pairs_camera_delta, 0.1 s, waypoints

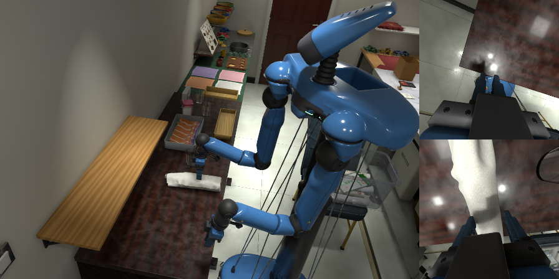R -52 186 1753, -7 81 58, 14 -56 81, 66. L -7 427 1324, -34 74 58, 1 -61 79, 17. Base. Camera 1247, 7 -82 -57

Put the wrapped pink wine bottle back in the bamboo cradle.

R: position x=-3 y=+0 z=-3 rotation rx=+0.0 ry=+0.3 rz=+0.3 grip=+28 | L: position x=+0 y=+0 z=+0 | base forward=-1 left=+0 turn_left=+0.0
